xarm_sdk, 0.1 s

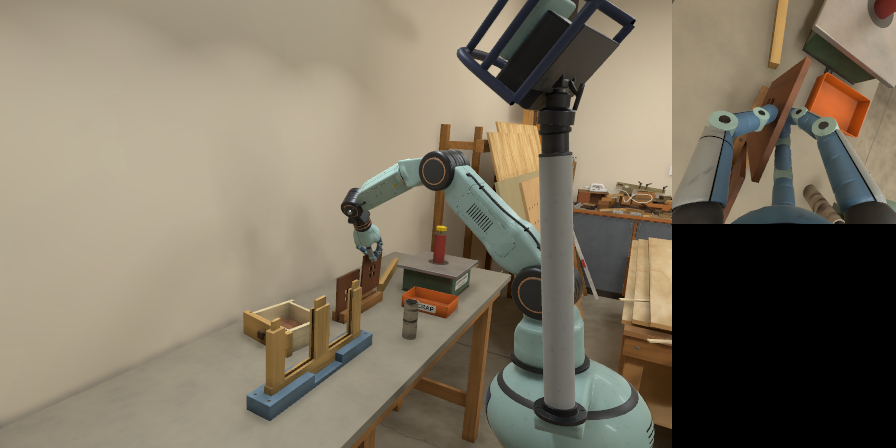R 565 -281 180, -1 -57 -82, -100 1 0, 1, tips 0 -16 145, 4 2 147, -5 1 147. Base. Camera -148 1068 617, 53 -82 -21, -83 -55 3
arm.set_servo_cartesian([565.5, -281.3, 180.2, 179.7, -34.6, -90.5])
arm.set_gripper_position(7)
arm.move_thumb(0.0, -15.8, 145.1)
arm.move_index(4.3, 1.5, 146.6)
arm.move_middle(-5.2, 1.2, 146.6)
base.move(0.0, 0.0, 0.0)

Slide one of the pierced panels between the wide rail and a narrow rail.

arm.set_servo_cartesian([565.3, -280.3, 182.2, 179.7, -34.6, -90.5])
arm.set_gripper_position(227)
arm.move_thumb(0.0, 10.4, 128.4)
arm.move_index(-30.7, -17.6, 111.6)
arm.move_middle(30.1, -17.8, 111.3)
base.move(-0.2, 0.2, 0.0)
